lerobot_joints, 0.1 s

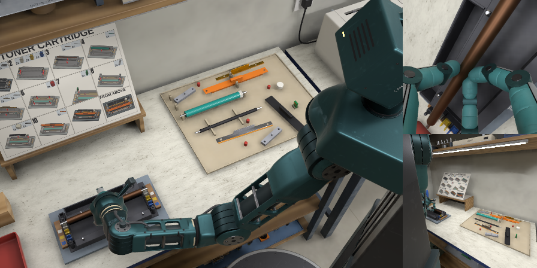R joints -41 25 74 -67 -77 -105, 564 199 65, 43 -26 -86, -74 44 -51, 8, tips 0 -22 152, 6 4 147, -6 4 147. Torso joints 660. Base. Camera 36 581 1252, 30 -51 -80, -85 -53 3
{"j1.pos": -41.2, "j2.pos": 25.2, "j3.pos": 74.0, "j4.pos": -67.2, "j5.pos": -76.7, "j6.pos": -105.1, "grip.pos": 5, "thumb_x.pos": 0.0, "thumb_y.pos": -21.9, "thumb_z.pos": 151.6, "index_x.pos": 6.2, "index_y.pos": 3.6, "index_z.pos": 147.0, "middle_x.pos": -6.3, "middle_y.pos": 3.7, "middle_z.pos": 146.9, "t1.pos": 660.3, "forward.pos": 0.0, "left.pos": 0.0, "turn_left.pos": 0.0}

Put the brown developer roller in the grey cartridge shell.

{"j1.pos": -41.2, "j2.pos": 25.6, "j3.pos": 72.4, "j4.pos": -67.1, "j5.pos": -76.8, "j6.pos": -103.9, "grip.pos": 12, "thumb_x.pos": 0.0, "thumb_y.pos": 10.1, "thumb_z.pos": 132.1, "index_x.pos": -18.4, "index_y.pos": -10.0, "index_z.pos": 125.0, "middle_x.pos": 17.4, "middle_y.pos": -10.0, "middle_z.pos": 124.8, "t1.pos": 660.3, "forward.pos": 0.1, "left.pos": 0.0, "turn_left.pos": 0.0}
